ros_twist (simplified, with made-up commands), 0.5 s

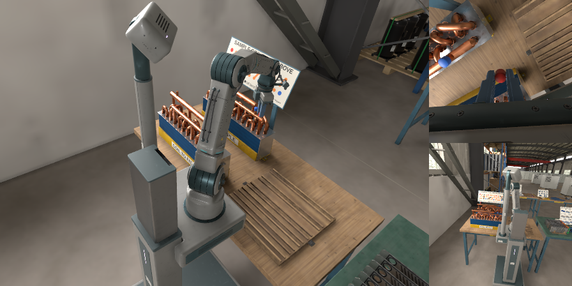R 488 168 317, -1 0 -100, -44 -90 1, 17. Base. Camera -426 -605 1097, 50 59 -64, 79 -61 6

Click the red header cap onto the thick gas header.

twist: {linear: {x: -0.090, y: 0.218, z: 0.008}, angular: {x: -0.01, y: 0.00, z: -0.03}}
gripper: {position: 0.000}
cmd_vel: {linear: {x: 0.000, y: 0.000}, angular: {z: 0.000}}
